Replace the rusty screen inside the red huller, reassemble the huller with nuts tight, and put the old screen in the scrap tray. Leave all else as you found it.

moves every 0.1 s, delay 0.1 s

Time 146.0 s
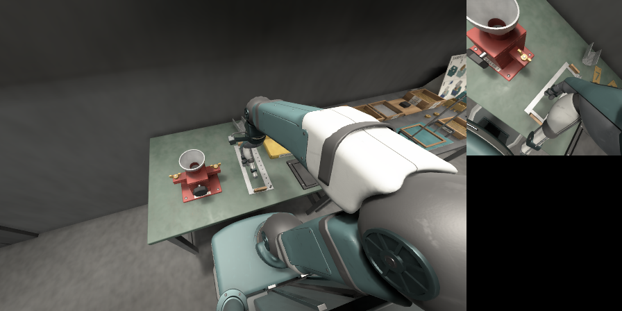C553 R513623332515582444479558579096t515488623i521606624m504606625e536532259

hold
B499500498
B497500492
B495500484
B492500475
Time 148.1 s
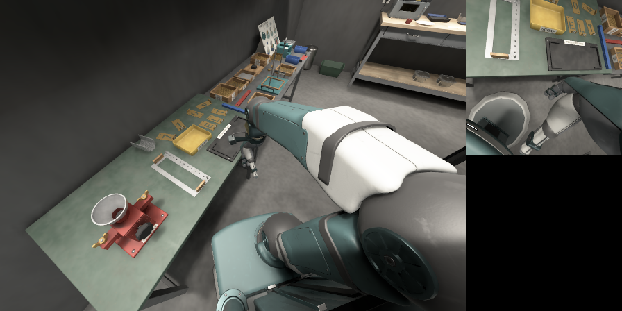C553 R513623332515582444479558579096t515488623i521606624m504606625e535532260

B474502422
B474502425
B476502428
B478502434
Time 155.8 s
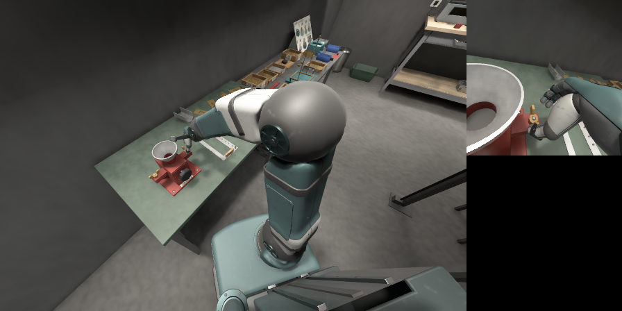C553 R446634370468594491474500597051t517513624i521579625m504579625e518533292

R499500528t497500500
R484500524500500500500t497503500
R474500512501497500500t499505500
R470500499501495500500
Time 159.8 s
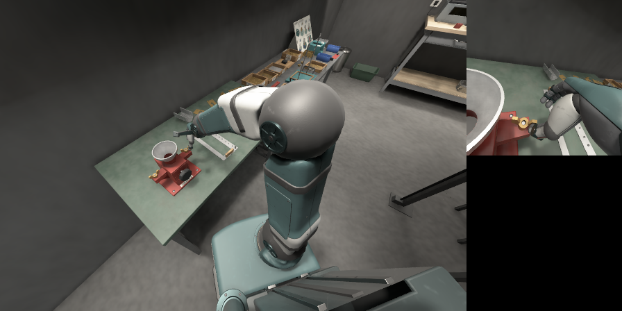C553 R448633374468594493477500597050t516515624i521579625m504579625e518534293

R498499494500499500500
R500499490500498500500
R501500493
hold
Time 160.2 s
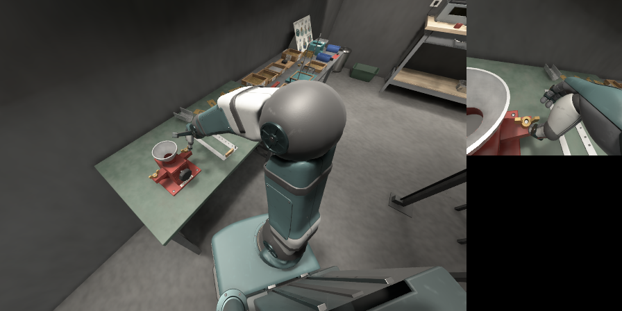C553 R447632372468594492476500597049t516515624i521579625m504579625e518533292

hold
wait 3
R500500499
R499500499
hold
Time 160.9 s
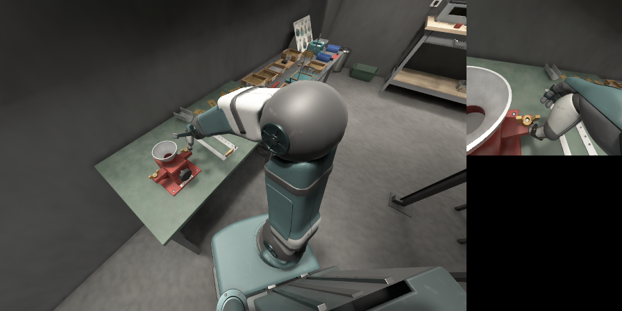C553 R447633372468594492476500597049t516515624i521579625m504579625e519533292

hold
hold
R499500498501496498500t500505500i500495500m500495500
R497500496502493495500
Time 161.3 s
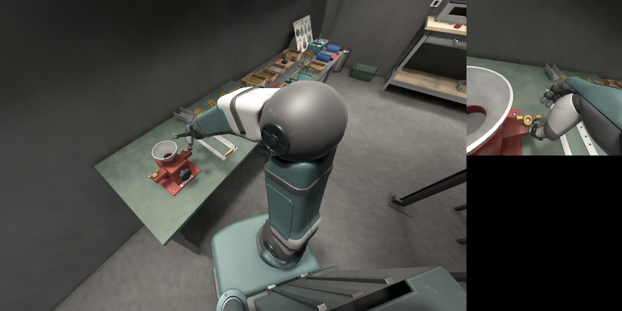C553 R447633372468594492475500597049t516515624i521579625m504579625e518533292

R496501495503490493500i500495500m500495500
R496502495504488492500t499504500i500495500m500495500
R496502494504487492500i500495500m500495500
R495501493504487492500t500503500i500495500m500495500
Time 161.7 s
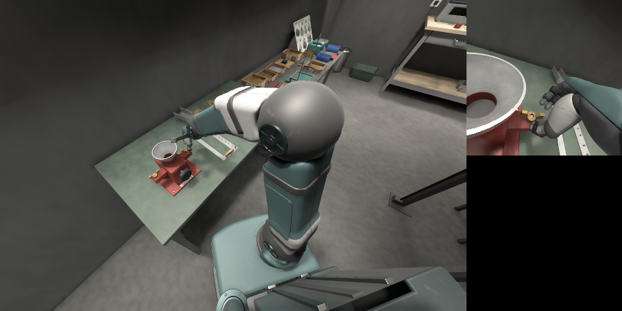C553 R446633370479598492460499592037t515521624i521572625m504572625e518534292

R495501493504487493500t500503500i500495500m500495500
R495502493504487493500t500503500i500495500m500495500
R496502493504487493500t500504500i500495500m500495500
R496501493504487493500t500504500i500495500m500495500
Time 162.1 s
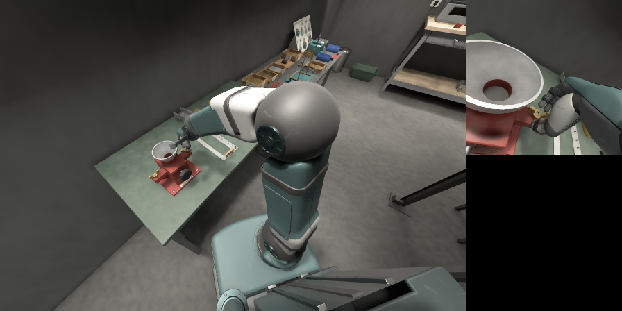C553 R444634367491600496444499583027t515524624i521566625m504566625e517534292

R496501494503489494500t500504500i500495500m500495500
R497501496502492496500t500504500i500495500m500495500
R498501498501496498500t500504500i500495500m500495500
Rt500504500i500496500m500496500
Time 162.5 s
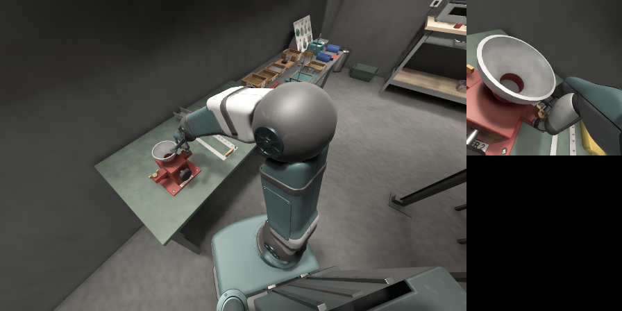C553 R443635365500600500433500574016t515529624i521560625m504560625e516534292

Rt500504500m500500499
R500500500500500500500t500504500i500499500m500501500
R500500499t500502499i500497499m500498499
Rt501508497i500492497m500494498
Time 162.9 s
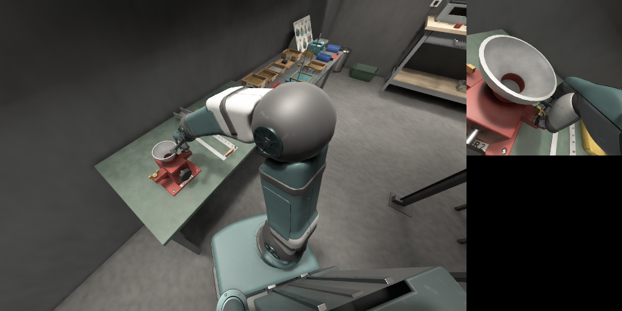C553 R443635365500600500432500574012t515532624i521558626m504560625e516534292

hold
Rt501509497
R500498500t501511497i499493497m500495498
Ri499493497m501494498
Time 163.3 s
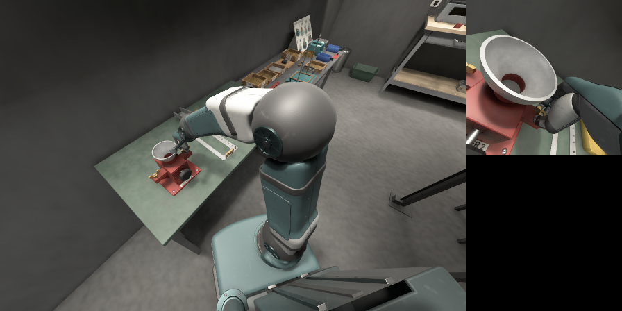C553 R443635365500600500432500574009t516533623i522555625m504558625e516534292

R501497500
R501491500i499494498
R503485500t500511497
R510485498500501500500
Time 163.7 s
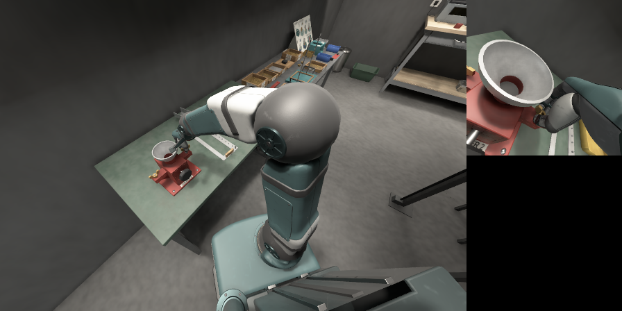C553 R443632365500600500432500574008t516534624i521555624m504558626e517534291

R518491496500503500500
R530502494500504500500
R539514491500506500500
R543525488500506500500
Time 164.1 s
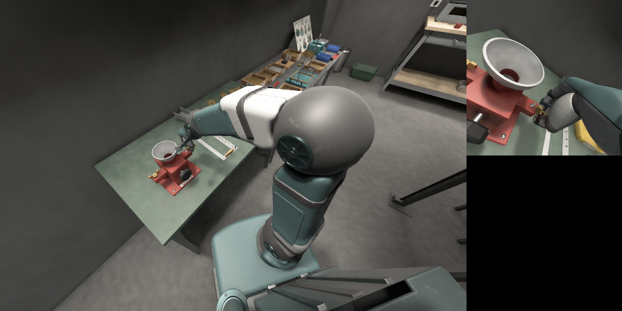C553 R453631363500600500436500577008t516534624i521555625m504558626e522532286

R541532488500506500500m500493497
R538537488500506499500
R534539488499505499500
R526538490500504499500
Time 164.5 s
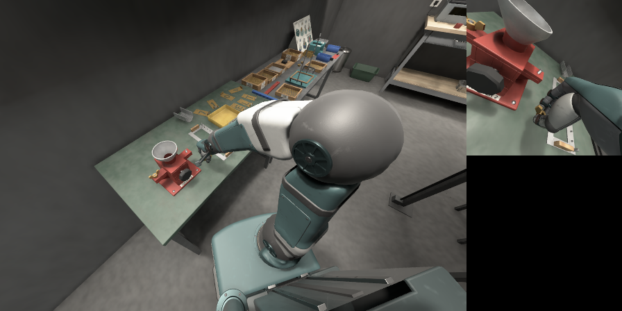C553 R469644357499600500443500582008t516534624i521555625m504558625e526531283

R518534494500503500500
R509526497
R504517499
R502509500
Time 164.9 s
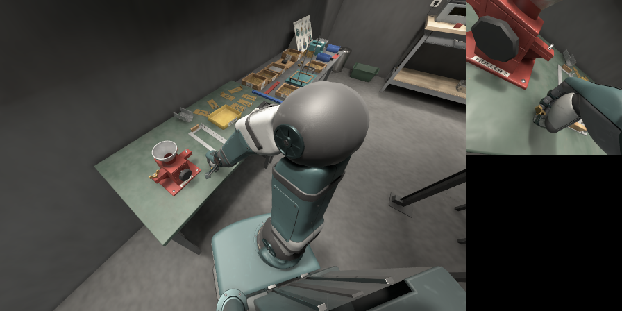C553 R475656355499600500446500584008t516534624i521554625m504558625e522532289

R501503501
hold
hold
R500500500t499509498i499496499m500495498
R500501500t500503499i500499499m500498499
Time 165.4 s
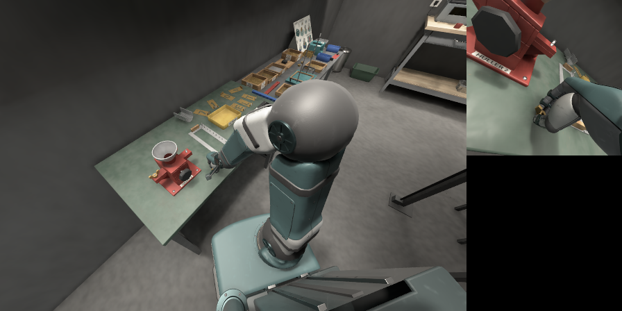C553 R475659355500600500446500584008t516534624i521554625m504558625e521533291

Rt500499500i500501500m500501500
Rt500497500i500503500m500504500
R500499500t500495500i500505500m500506500
R500496500t500483500i500521500m501518500
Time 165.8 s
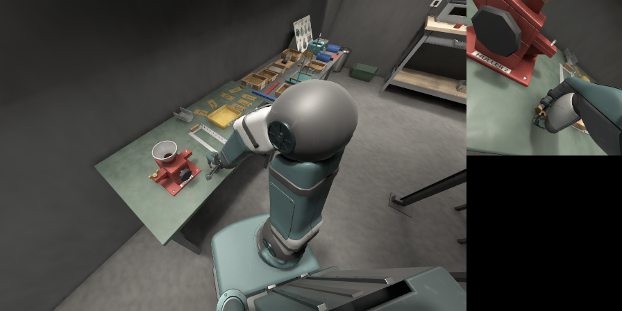C553 R475659355500600500446500584011t516532624i521556625m504559625e521533292

R499485500t500481500i500522501m501521500
R498472499500499500500t499488500i500516500m500514500
R495459497500498500500i500506500
R491451496500497500500
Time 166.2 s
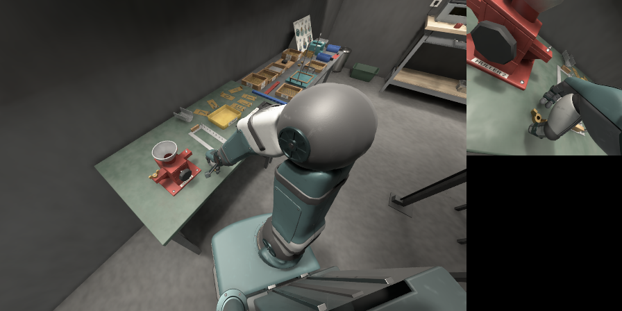C553 R475655355500600500446500584046t516516624i521576625m504578625e524532286

R488447495501495499500
R485446494501493499500
R482447494501492499500
R478449493501491498500
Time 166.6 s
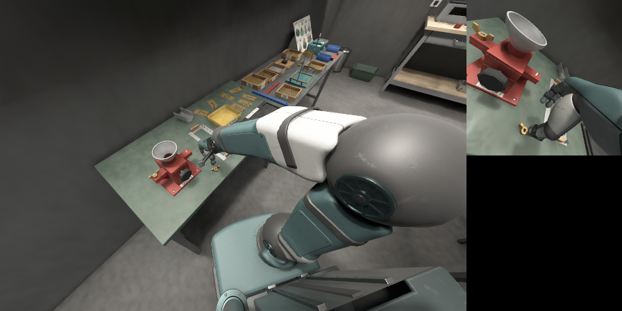C553 R470631353501600501440499580051t515514624i521579625m504580625e534531272

R473451492502489498500
R469453490503487498500
R465458488504485498500
R461464486504483497500
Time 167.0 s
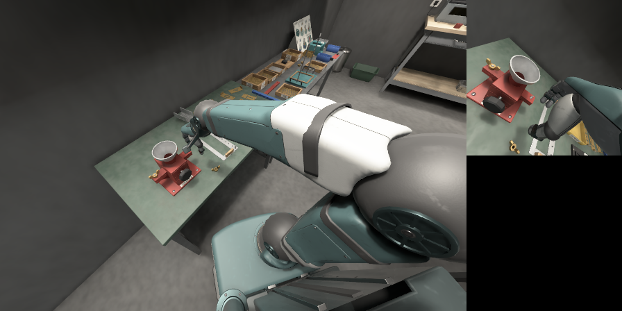C553 R460610350503600505428499569051t515514624i521579625m504580625e538531268

R458473485505482497500
R458480483505482497500
R458489481506482498500
R458496481506482498500
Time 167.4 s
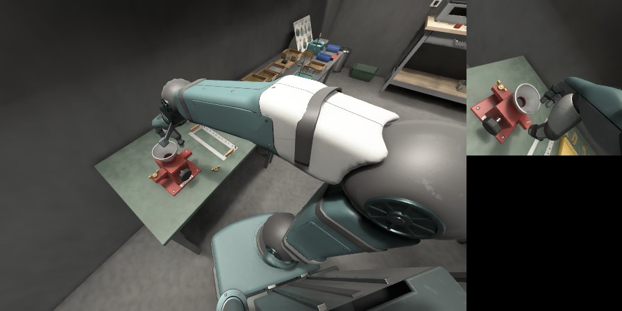C553 R444598345506599513413499549051t515514624i521579625m504580625e536531272

R458505480506482498500
R459513479507482498500
R461524479507482498500
R463533481507483499500
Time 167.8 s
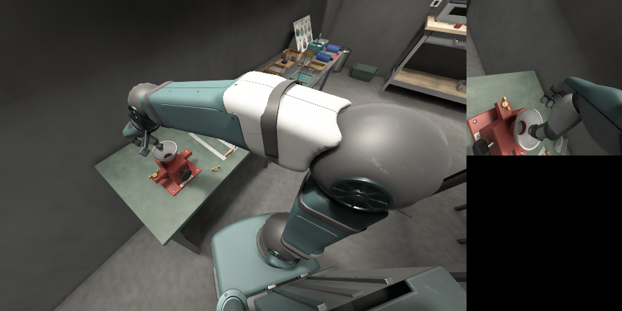C553 R427599338505597523403499524051t515514624i521579625m504580625e528531277

R469542486506486499500
R476546490505489499500
R484540494504493500500
R490530497502496500500
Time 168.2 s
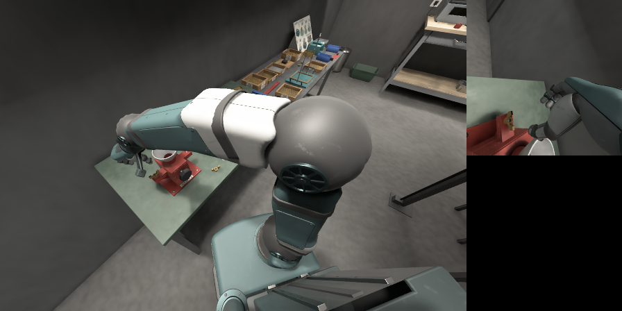C553 R414614333501594533400500503051t515514624i521579625m504580625e517532282

R496516498
hold
hold
hold
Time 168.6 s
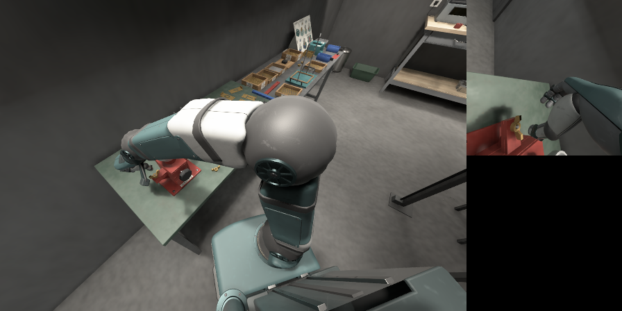C553 R412623332500594535400501500051t515514624i521579625m504580625e512533284

R494504502
R488508504
R486515505500499500500
R487520505
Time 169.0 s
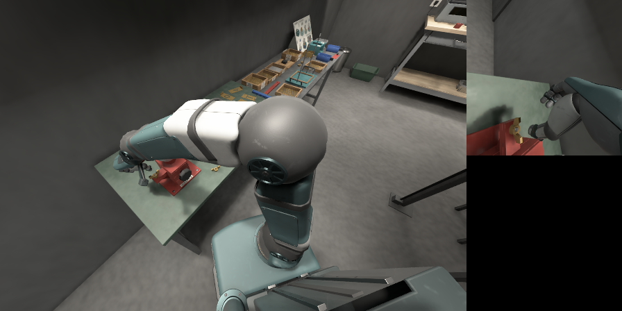C553 R409624333500594535400500500051t515514624i521579625m504580625e510534285

R492521502
R497518497500499501500
R502510489500498501500
R505505484500497500500
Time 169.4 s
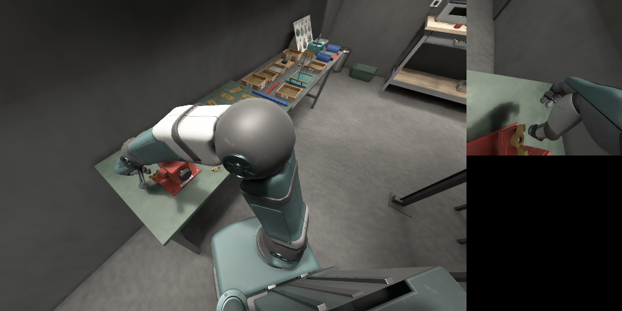C553 R406632333500594535400500499051t515514624i521579625m504580625e504536288

R509501484
R514501487500499500500t504499501
R520500494
R523500503500503500500t504497500
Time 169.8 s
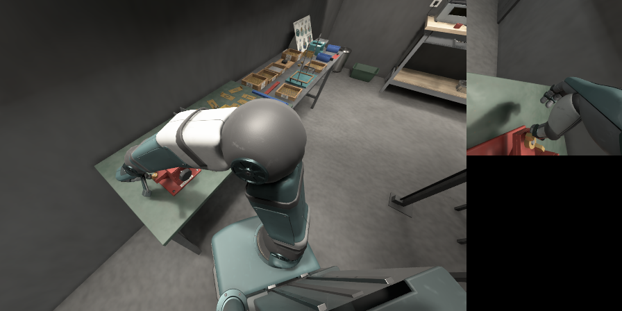C553 R409634327499594535400500496048t513516624i521579625m504580625e507535285

R520500518500506500500t502496500
R511500529500507500500
R496500531500505500500t498496500
R483499525500503500500t497497500
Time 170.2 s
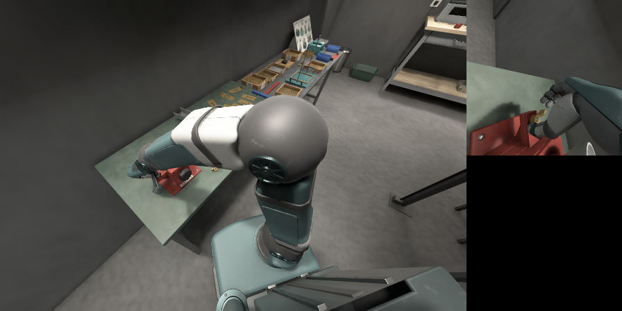C553 R416634333501594535400500502050t519515624i521579625m504580625e510534285

R474499511500499500500
R472500497500496500500t497501500
R478500481500494500500t497503500
R488499471500493500500t498505500
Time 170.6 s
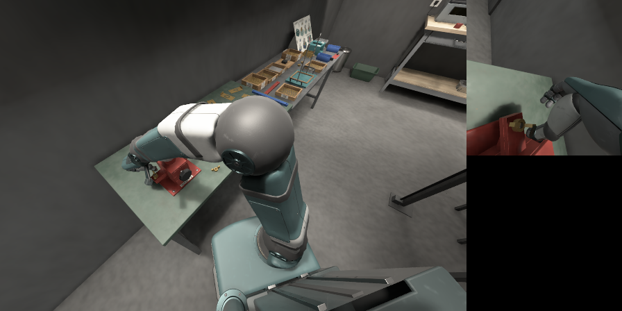C553 R407633338501594535400500503055t515509624i521579625m504580625e503537289

R503499468500494501500t501505500
R517500473t503505500
R527500487500500500500t505503500
R530500503500503500500
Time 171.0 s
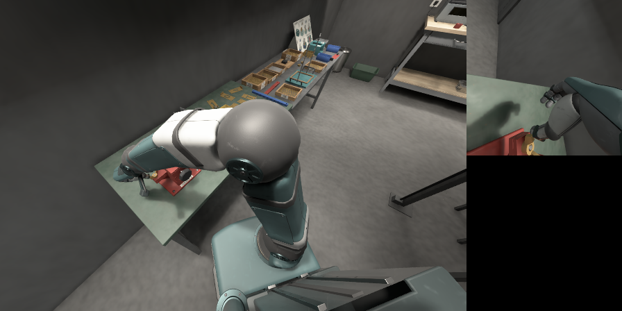C553 R407633327498594535400500495049t512516624i521579625m504580625e506535285

R523500519500506500500t503498500
R513500529500507500500t502496500
R498500532500506500500t500495501
R485500528500504500500t498495501
